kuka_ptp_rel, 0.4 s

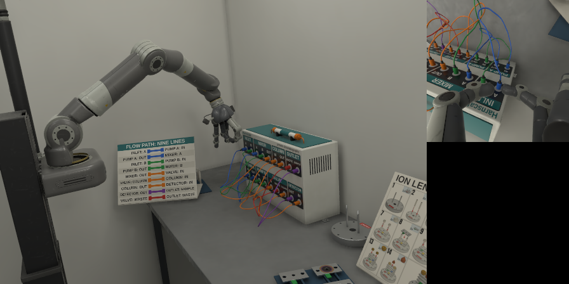R joints 6 52 39 77 -79 74 -69, 753 126 250, 25 -27 -93, -9 95 -30, 13, tips 0 -19 158, 30 125 157, 0 17 160, -30 124 156. Torso joints 961. Base. Camera 29 -1414 689, 36 90 -25, 91 -40 -11

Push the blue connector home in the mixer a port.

PTP_REL {A1 7.50, A2 -8.04, A3 4.33, A4 12.27, A5 1.85, A6 -9.97, A7 9.17}
GRIP(13.2)
SET_ring({ring_x 0.0, ring_y -0.1, ring_z 1.1})
